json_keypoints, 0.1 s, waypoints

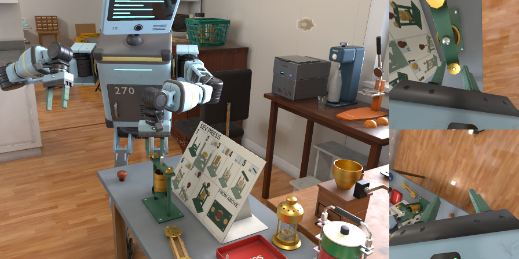R 497 -248 344, 50 -1 -87, -44 -86 -25, 70. L 603 123 200, 0 0 -100, 1 -100 0, 38. Base. Camera 1843 210 765, -93 4 -35, 4 100 2
{"right": {"points": [436.8, -247.4, 447.9, 516.7, -209.6, 355.1, 477.3, -287.3, 333.1]}, "left": {"points": [602.6, 123.3, 320.1, 603.0, 93.8, 200.2, 602.5, 151.8, 200.0]}, "base": [0.0, 0.0, 0.000]}

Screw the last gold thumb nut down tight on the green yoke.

{"right": {"points": [436.8, -247.4, 448.0, 516.7, -209.6, 355.2, 477.3, -287.3, 333.2]}, "left": {"points": [602.8, 123.0, 319.8, 625.1, 104.5, 199.8, 579.5, 140.3, 199.9]}, "base": [-0.3, 0.0, 0.000]}
